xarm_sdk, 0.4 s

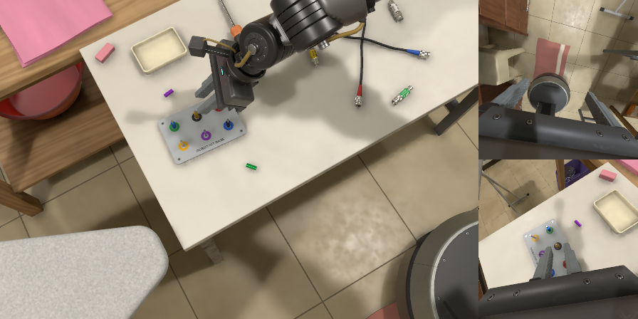R 567 -714 885, 54 -20 -82, -34 -94 0, 22. L 528 -3 947, 0 0 -100, 0 -100 0, 110. Camera 674 -353 1671, -13 -28 -95, -87 49 -2
right.set_servo_cartesian([567.0, -713.8, 884.9, -179.9, -34.9, -20.2])
right.set_gripper_position(171)
left.set_servo_cartesian([527.7, -2.9, 946.9, -179.9, 0.0, 0.0])
left.set_gripper_position(850)

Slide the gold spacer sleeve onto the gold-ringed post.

right.set_servo_cartesian([580.7, -713.9, 879.0, -179.9, -35.0, -20.2])
left.set_servo_cartesian([527.5, -3.0, 947.0, -180.0, 0.0, 0.0])
